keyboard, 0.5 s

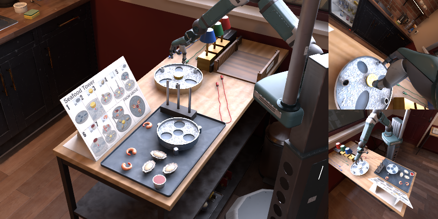R 64 1010 1801, -3 100 -2, -75 -1 66, 39, tips 15 10 125, 16 85 126, 6 44 74. Base. Camera 2016, 0 60 80, 100 1 0

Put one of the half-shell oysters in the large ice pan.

> a25 r50 s118 k3 q5 j3 x7 thumb 0 3 0
